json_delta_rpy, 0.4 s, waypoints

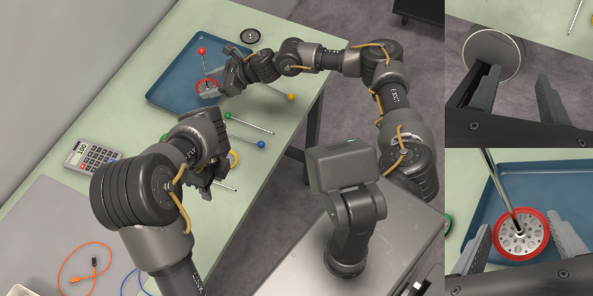R 725 -351 922, 74 40 -54, 48 -88 0, 66. L 393 -29 1129, -1 -1 -100, 28 -96 1, 42. Camera -100 374 2199, 42 -38 -83, -75 -66 -7

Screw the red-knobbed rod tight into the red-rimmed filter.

{"right": {"position": {"x": 52.5, "y": -46.1, "z": -29.6}, "rotation": {"roll": -0.1, "pitch": -0.4, "yaw": -8.8}, "grip": 0.51}, "left": {"position": {"x": 0.0, "y": 0.2, "z": 0.0}}}
